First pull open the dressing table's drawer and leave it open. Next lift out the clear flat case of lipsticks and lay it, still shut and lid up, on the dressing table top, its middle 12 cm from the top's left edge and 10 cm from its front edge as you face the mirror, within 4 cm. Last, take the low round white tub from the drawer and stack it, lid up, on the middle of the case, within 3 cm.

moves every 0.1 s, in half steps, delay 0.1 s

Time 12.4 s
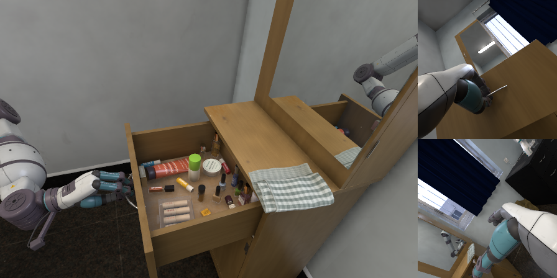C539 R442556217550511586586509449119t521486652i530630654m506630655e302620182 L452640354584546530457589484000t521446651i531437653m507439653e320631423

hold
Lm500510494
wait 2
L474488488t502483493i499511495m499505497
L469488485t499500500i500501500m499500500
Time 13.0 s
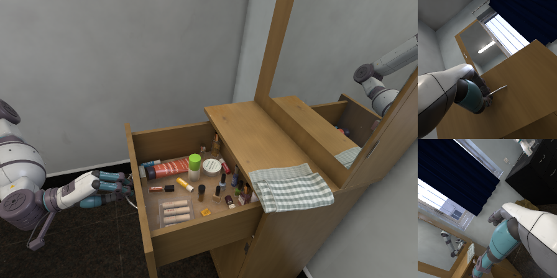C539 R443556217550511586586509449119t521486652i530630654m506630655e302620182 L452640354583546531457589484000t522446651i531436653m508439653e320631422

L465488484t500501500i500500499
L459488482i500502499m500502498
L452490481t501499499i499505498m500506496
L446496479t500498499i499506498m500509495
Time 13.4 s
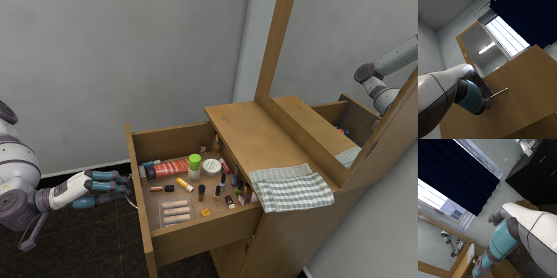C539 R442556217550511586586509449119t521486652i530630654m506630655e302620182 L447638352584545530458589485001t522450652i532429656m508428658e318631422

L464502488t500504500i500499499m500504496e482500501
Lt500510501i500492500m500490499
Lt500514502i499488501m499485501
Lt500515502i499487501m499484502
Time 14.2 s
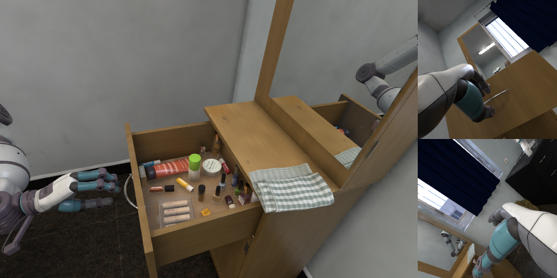C539 R442555217550511586586509449119t521486652i530630654m506630655e301619180 L442637350584545530457589485045t521475653i530409655m506410654e312632421

R498460499e482436471 L498460499t500512500i500489500m500489500e453486460
R498450499e486430472 L499452502t500512500i500490500m500489500e456478462
R499442502498500499500e490426473 L502442501t500511500i500489500m500489500e460476463
R500442500e494432478 L500444500t500511500i500489500m500489500e468474466
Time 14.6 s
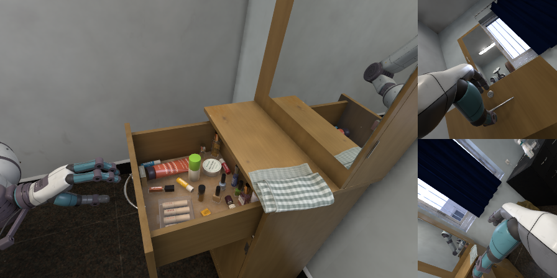C539 R442547217550511586586509449119t521486652i530630654m506630655e299609176 L442629350584545530457589485070t521488653i530397655m506397655e305629415

R500452500e492440487 L498452499t500511500i500489500m500489500e475470474
R500454500e493444490 L500456500t500511500i500490500m500489500e480468477
R500458500e492444491 L502456501t500511500i500490500m500490500e483468480
R500456500e493444490 L501456498i500492500m500492500e483468480
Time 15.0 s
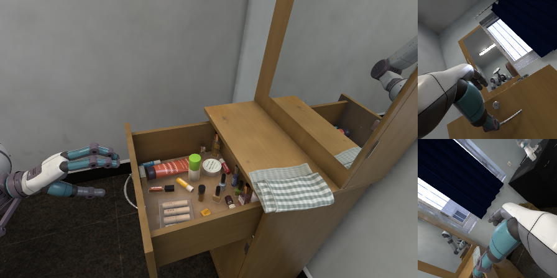C539 R442535217550511586586508449119t521486652i530630654m506630655e298593172 L442617350584545530457589485103t521504654i530381655m506381655e299622408

R500456500e494446491 L500456500i500496500e483468480
R500456500e495446494 L500456500e484466481
R500454500e495444494 L500454500498500499500e483466480
R500456500e493444492 L500454500e484464478
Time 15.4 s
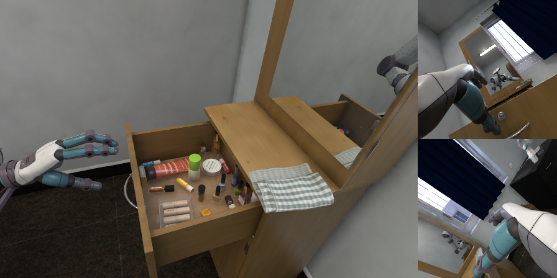C539 R442526217550511586586508449119t521486652i530630654m506630655e296582170 L442608350584545530458589484110t521507653i530377655m506377655e296616404

R500452500e493442492 L500454500e482464477
R500454500e493440492 L499454502e482464477
R500456500e490440493 L500456500e481464476
R500462500e489442494 L500460500e480462473
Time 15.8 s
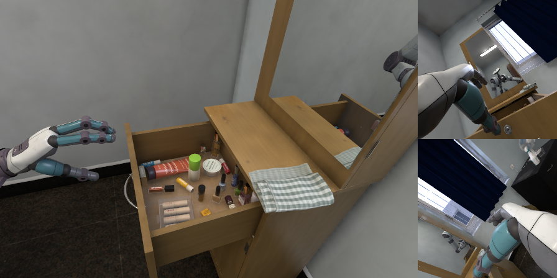C539 R442518217550511586586508449119t521486652i530630654m506630655e296573169 L442600350584545530458589484110t521507653i530377655m506377655e293610400

R501468498e485444496 L499468502502500501500e479460474
R501482498502500501500e485452496 L496480502e478466473
R500498500e488472496 L497494500e480484477
R500504500 L497502500e488498483
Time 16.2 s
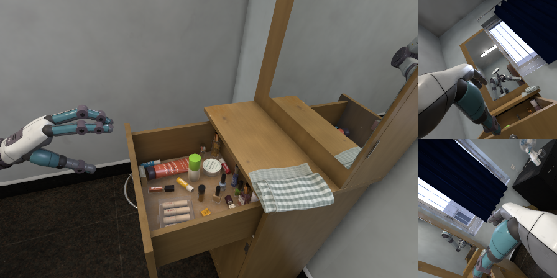C539 R442513217550511586586509449119t521486652i530630654m506630655e293562168 L441595350584545530457589485110t521507653i530377655m506377655e289603395

hold
hold
hold
hold
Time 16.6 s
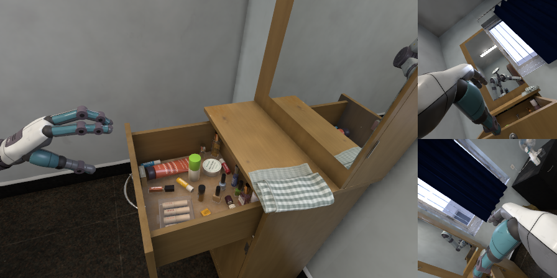C539 R442514217550510586586509449119t521486652i530630654m506630655e292562168 L441595350584545530457589485110t521507653i530377655m506377655e287602393

L515498496498502509500e525500514
L534498495494502518500e552502524
L553498492492504527500e569508514
L563502489492506534500e575514496
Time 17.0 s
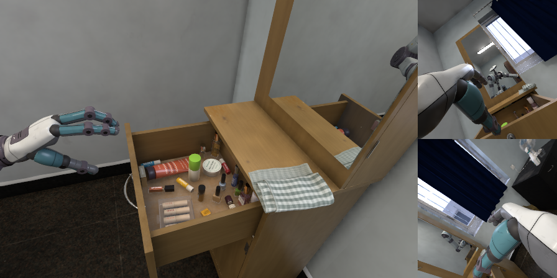C539 R442513217550510586586509449119t521486652i530630654m506630655e292561168 L445595349580552528451585483110t521507653i530377655m506377655e292603395

L567500487491506538500e587514490
L568498486490506540500e601510495
L570498487489506539500e610504500
L571502488489508539500
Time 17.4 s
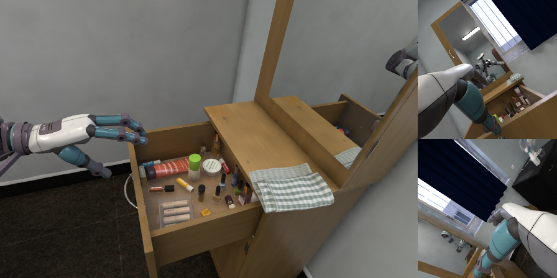C539 R442513217550511586586509449119t521486652i530630654m506630655e292561168 L460597346563575521428566481110t521507654i530377655m506377655e314605394

L571502488489508539500
L570502487490506540500
L570500487490506540500
L573500489489506539500e619478484
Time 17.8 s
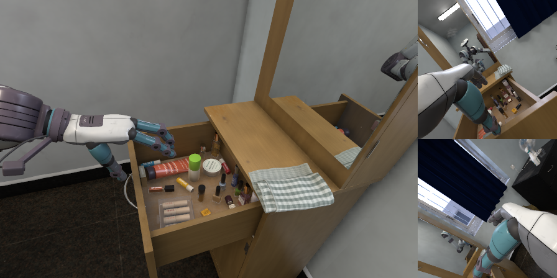C539 R442513217550511586586509449119t521486652i530630654m506630655e292561168 L473599343541590513412543481110t521507654i530377655m506377655e338604391

L573502489489506539500e618472483
L573504489489506539500
L571512488489506539500
L568526489490506537500
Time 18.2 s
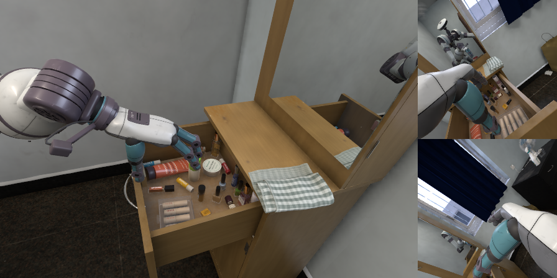C539 R442513217550511586586509449119t521486652i530630654m506630655e292561168 L485600341519598506404520482110t521507654i530377655m506377655e355599388

L556558489491506528500
L539590491494504521500
L518612496497502510500
L504614498
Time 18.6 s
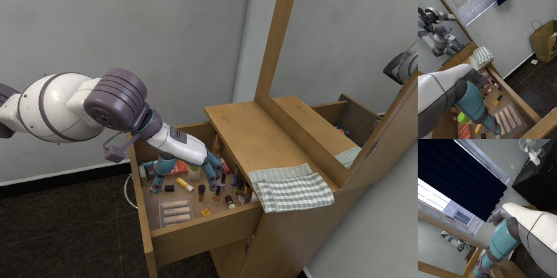C539 R442513217550511586586509449119t521486652i530630654m506630655e292561168 L494616339499600500401499485110t521507654i530377655m506377655e369595381

L496598499498500499500
L494574501
L499540502
L497522500
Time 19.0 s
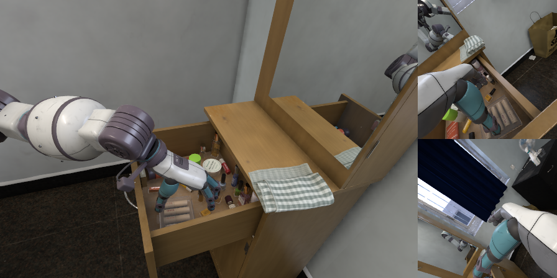C539 R442513217550511586586509449119t521486652i530630654m506630655e292561168 L494631338499600500401499485110t521507654i530377655m506377655e365597380

hold
hold
hold
L493518492
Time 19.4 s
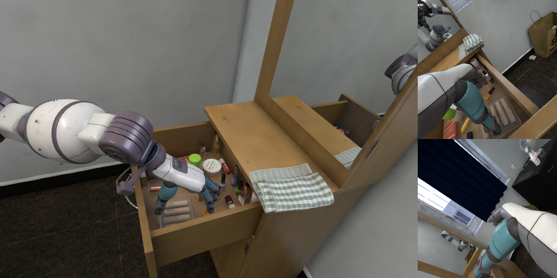C539 R442513217550511586586509449119t521486652i530630654m506630655e292561168 L493632338499600500401499485110t521507654i530377655m506377655e364598380

L486536485
L480552480
L483550482
L487548488
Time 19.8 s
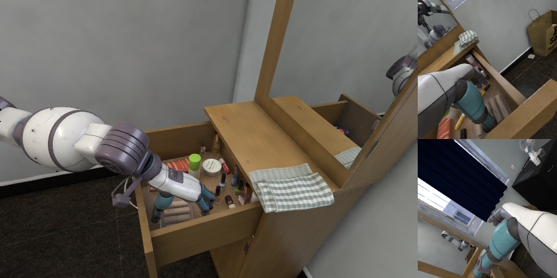C539 R442513217550511586586509449119t521486652i530630654m506630655e292561168 L491639336499600500401499485110t521507654i530377655m506377655e361599379

L492542494
L498536499e495502504
L500534500
L502530501
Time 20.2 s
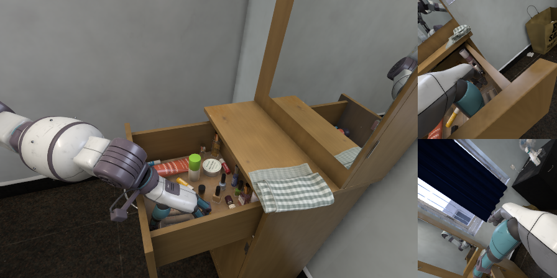C539 R442513217550511586586509449119t521486652i530630654m506630655e292561168 L489648334499600500401499485110t521507654i530377655m506377655e359600378

L500526500
L500516500
hold
hold
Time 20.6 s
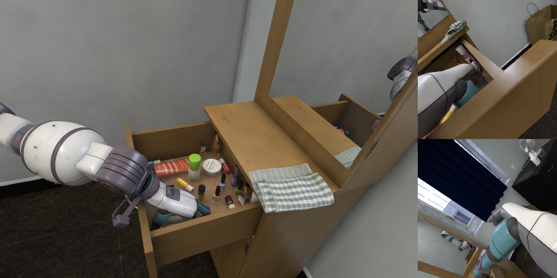C539 R442513217550511586586509449119t521486652i530630654m506630655e292561168 L490652334500600500401500485110t521507654i530377655m506377655e358601378

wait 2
Lt500498500i500503500m500503500
L500500500500502500500t500496500i500504500m500505500
Li500504500
Lt500497500i500499500m500505500
Lt500497500m500505500
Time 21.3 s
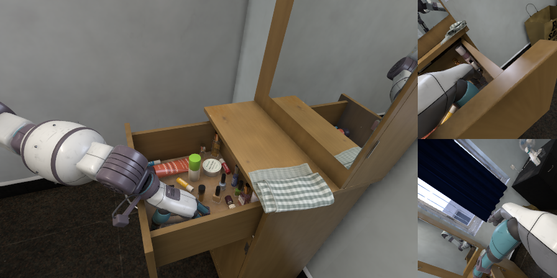C539 R442513217550511586586509449119t521486652i530630654m506630655e292561168 L490652334500600500401499486102t521504654i530381655m506381655e358601378

Lt500496500m500505500
Lt500502500m500505500
Lt500491501i500507501m500503500
Lt500477502i499515502m500507500
Lt501466500i499520501m500509499
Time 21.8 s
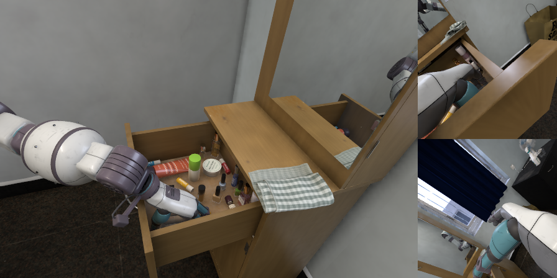C539 R442513217550511586586509449119t521486652i530630654m506630655e292561168 L490652334500600500401500486098t521501654i530382655m506386655e358601378

L500488500i499518501m500510499
L502470501i500519501m500511499
L503444502
L504420505
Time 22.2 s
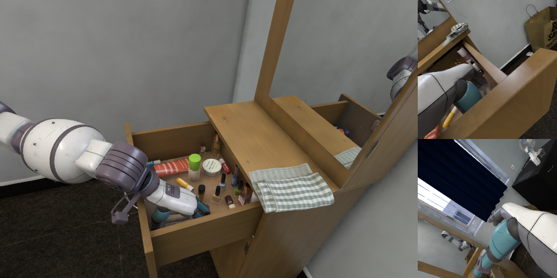C539 R442513217550511586586509449119t521486652i530630654m506630655e292561168 L490647335500600500401500486095t522499654i530383655m506386654e359600379

L506400509
L508390519500498500500
L513392532
L519398549502498501500
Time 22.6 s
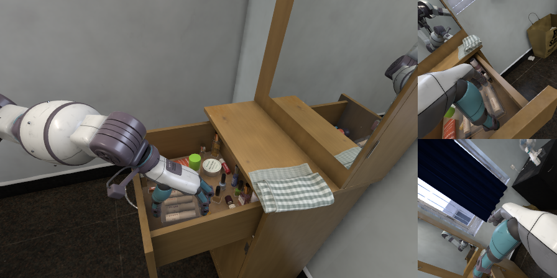C539 R442513217550510586586509449119t521486652i530630654m506630655e292561168 L491629337501600499401500485095t522499654i530383655m506386654e362599380

L524410568502496501500
L529422584502494501500
L532438594499494502500e533470547
L534444598500494500500
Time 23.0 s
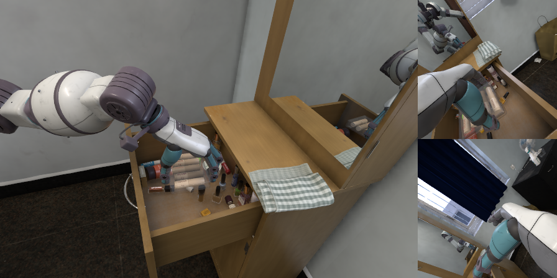C539 R442513217550510586586509449119t521486652i530630654m506630655e292561168 L497611353500600499402500482095t522499654i530383655m506386654e369593389

L535450601502494501500
L538452600502492501500
L547456597500492500500
L558464593500494500500
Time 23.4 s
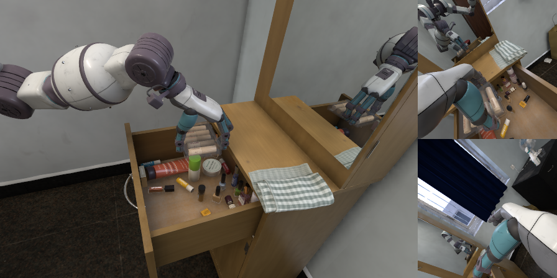C539 R442513217550510586586509449119t521486652i530630654m506630655e292561168 L505602373500600500403500477095t522499654i530383655m506386654e376586397

L570472587501496498500
L580482580503496500500
L589490574503496500500
L593494569501496498500
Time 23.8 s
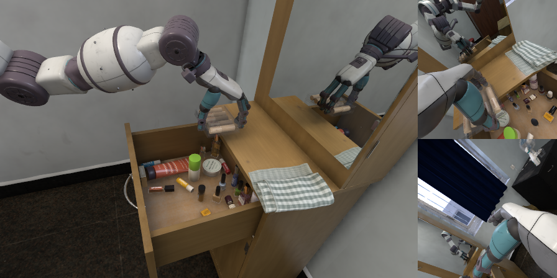C539 R442513217550511586586509449119t521486652i530630654m506630655e292561168 L518598388499600500403499475095t522499654i530383655m506386654e384580399

L593498566501496498500
L586506562501496498500
L571516548
L547530530
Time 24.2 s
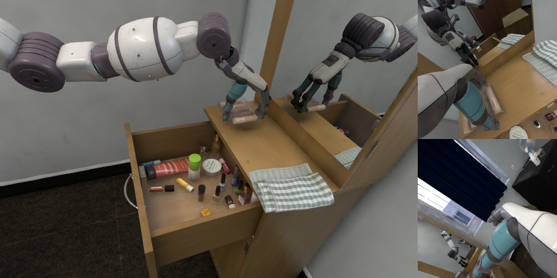C539 R442513217550511586586509449119t521486652i530630654m506630655e292561168 L536599401498600500404498473095t522499654i530383655m506386654e398567398

L523530512
L508518503
hold
hold
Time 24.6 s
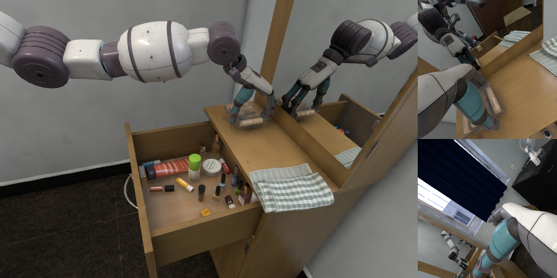C539 R442513217550511586586509449119t521486652i530630654m506630655e292561168 L541604404499600500404499473095t522499654i530383655m506386654e402563396

hold
hold
L500502500
L500506500
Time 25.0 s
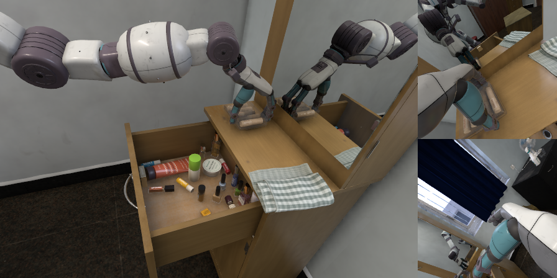C539 R442513217550511586586509449119t521486652i530630654m506630655e292561168 L541604404500600500404500473095t522499654i530383655m506386654e402563396

L500510500t500470500
L500510500
L500508500
L500508500
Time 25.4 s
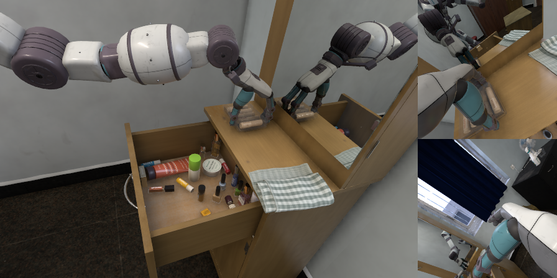C539 R442513217550511586586509449119t521486652i530630654m506630655e292561168 L541606404500600500404500473095t521499654i530383655m506386654e402563396

L500508500
L500508500
L500506500
L498506499
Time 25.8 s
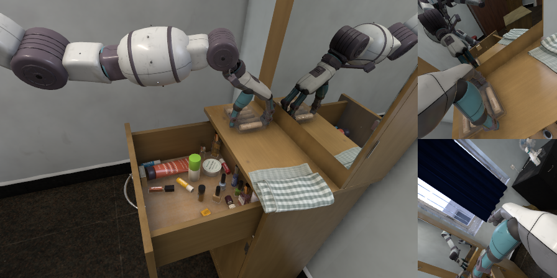C539 R442513217550511586586509449119t521486652i530630654m506630655e292561168 L541608404499600500404499473095t521499654i530383655m506386654e402563396

L498508499
L500508500
L500508500
L500498500
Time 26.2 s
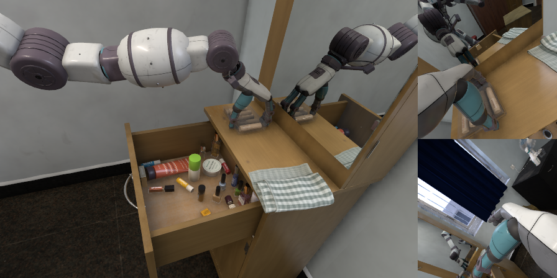C539 R442513217550510586586509449119t521486652i530630654m506630655e292561168 L541609404499600500404499473095t521499654i530383655m506386654e402563395

hold
hold
hold
hold
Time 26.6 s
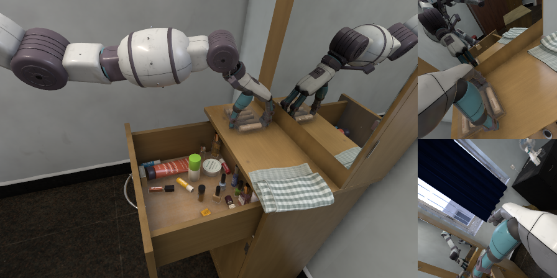C539 R442513217550511586586509449119t521486652i530630654m506630655e292561168 L541608404499600500404499473095t521499654i530383655m505386654e402564396

hold
L500500500498500499500t500485501i500509501m500506500
Lt501500500i500501500m500501500
L500500500t500501500i500499500m500499500
hold
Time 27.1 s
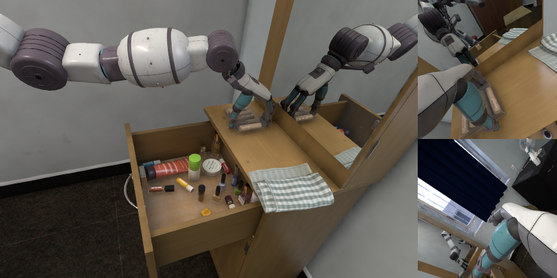C539 R442513217550511586586509449119t521486652i530630654m506630655e292561168 L541608404500600500404499472097t521501654i530382655m505385654e402564396

Lt500499500i500499500m500499500
Lt500500501i500499500m500498500
Li500498500m500498500
hold
L500488500i500500501
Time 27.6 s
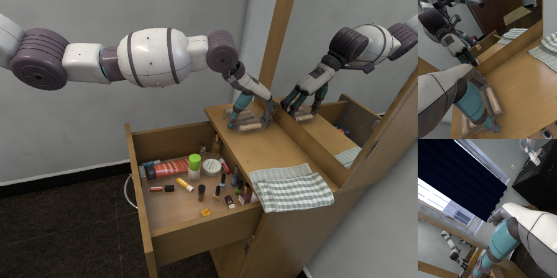C539 R442513217550510586586509449119t521486652i530630654m506630655e292561168 L541608404500600500404500473102t521504654i530379655m505383654e402564396

L497468500501502498500i500502500
L491444498501508498500i500502500
L480434493503516500500
L467444488504524498500t500501499i500499500m500497500
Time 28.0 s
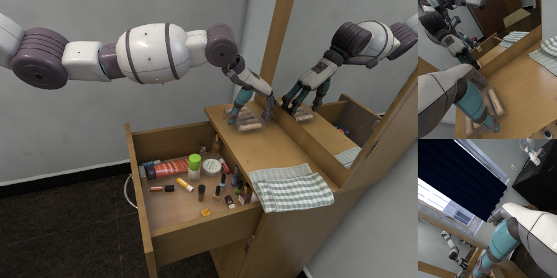C539 R442513217550510586586509449119t521486652i530630654m506630655e292561168 L540603404500600500403501474101t521503654i530381655m505382654e401564397

L450468483507530498500m500496500
L438492479507536498500t501502499i500499500
L435500477507538498500
L435500477507538498500i500499500
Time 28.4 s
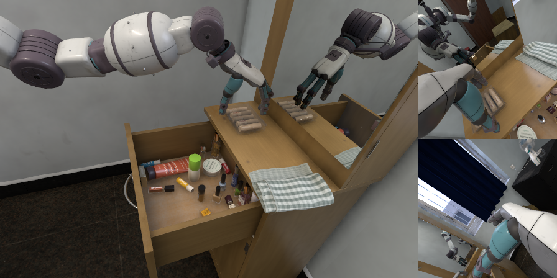C539 R442513217550510586586509449119t521486652i530630654m506630655e292561168 L531595400503600505400504494104t521504654i530380655m505379654e393568405

L435500477507536498500t500501500
L435500477506536499500
L434500478506538499500
L436500479507538498500
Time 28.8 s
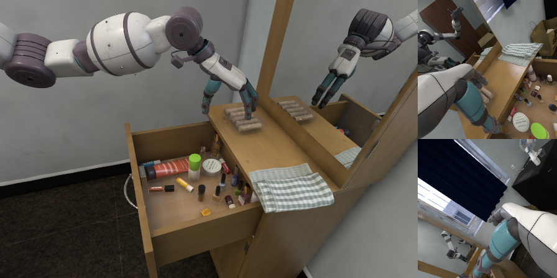C539 R442513217550510586586509449119t521486652i530630654m506630655e292561168 L517595395508599509403506522106t521505653i530379655m505379654e379574416

L436502479507538498500
L438508479506538499500
L443516480506538499500
L452534484506536499500
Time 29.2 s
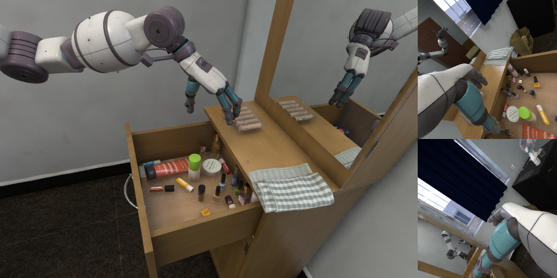C539 R442513217550510586586509449119t521486652i530630654m506630655e292561168 L506595392513598512410507544107t521505653i530379655m505379654e371575422

L464556488507536498500
L478578493505536496500
L491598498504534498500e483510500
L500596500504528498500e494510491
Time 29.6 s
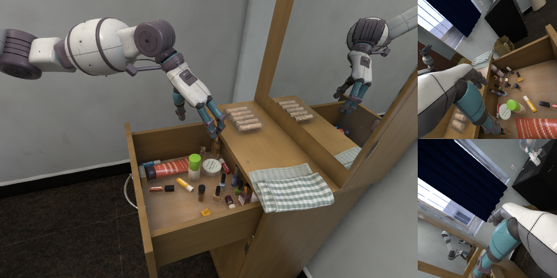C539 R442513217550510586586509449119t521486652i530630654m506630655e292561168 L498607389519597512426506567107t521505653i530379655m505379654e363576427

L506578502503522500500e501508488
L503550502503514500500
L503524502
L500508500
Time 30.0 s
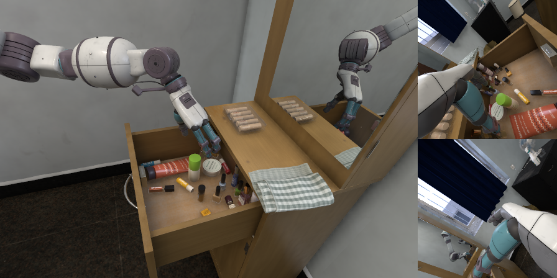C539 R442513217550511586586509449119t521486652i530630654m506630655e292561168 L499621390521597512436505577107t521505653i530379655m505379654e364577425

hold
hold
hold
L509520504t500499500m500502500
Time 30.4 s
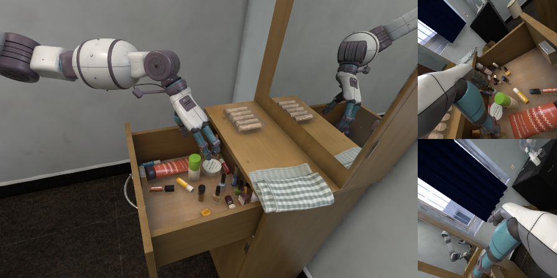C539 R442513217550511586586509449119t521486652i530630654m506630655e292561168 L499622390521597512436505577107t521505653i530379655m505379654e364577425

L518542509t500495500i500504500m500506500
L523558512t500492500i500507500m500509500
L526560512t500490499i500509499m500510500
L523558512t500496499i500509499m500505500
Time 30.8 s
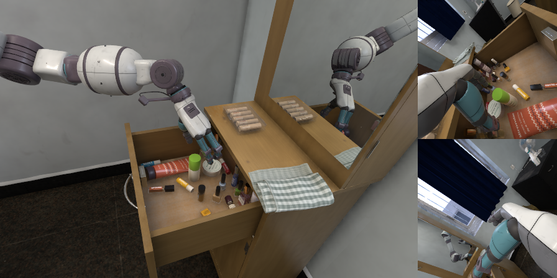C539 R442513217550511586586509449119t521486652i530630654m506630655e292561168 L503631392521597512436505577090t522497653i530386655m505388654e367578422

L520556510t500496500i500503500m500504500
L520550510501498498500i500501500m500501500
L518546509t500493500i500503500m500502500
L518540506t500499500i500502500
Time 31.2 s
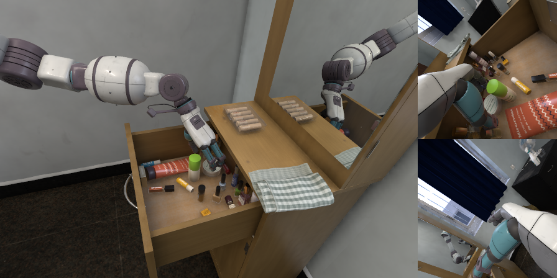C539 R442513217550511586586509449119t521486652i530630654m506630655e292561168 L507642394521597512435505576081t522492653i530391654m505391654e371579417

L516538505
L518532503t500502500
L516530505
L516528505
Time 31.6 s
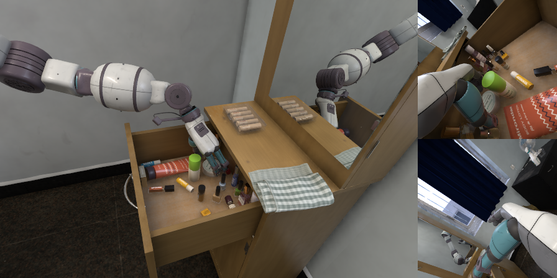C539 R442513217550511586586509449119t521486652i530630654m506630655e292561168 L510648394521597512436505576080t522492653i530392655m506392654e374579414

L515526504
L510516500
L503506500
hold
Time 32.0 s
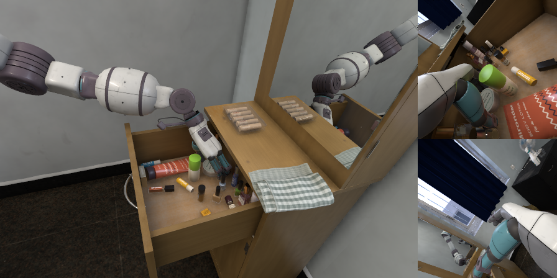C539 R442513217550511586586509449119t521486652i530630654m506630655e292561168 L513652395521597512436505576080t522493653i530392655m506392654e378578411

hold
hold
Lt500496500i500504500m500504500
Lt500494500i500505500m500505500
Li500505500m500505500
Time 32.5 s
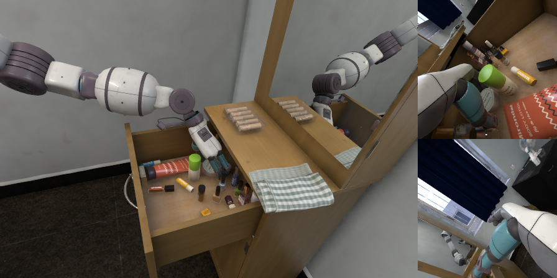C539 R442513217550511586586509449119t521486652i530630654m506630655e292561168 L513652395522597512436505576076t522491653i530394655m506394654e377578411

Lt500495500i500505500m500505500
Lt500496500i500505500m500505500
Lt500496500i500505500m500505500
Lt500496500i500505500m500505500
